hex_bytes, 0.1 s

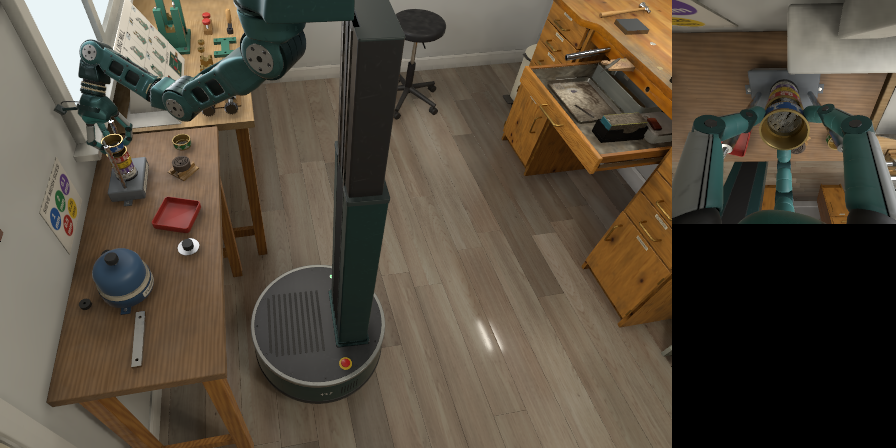R -619 879 1020, 0 100 0, 35 0 94, 52, tips 0 -33 152, 30 17 152, -30 17 152. Base. Camera 1048, 2 77 64, 100 -2 0

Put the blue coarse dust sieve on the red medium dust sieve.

800800800800800800BFA800800800800800800800800800800800800
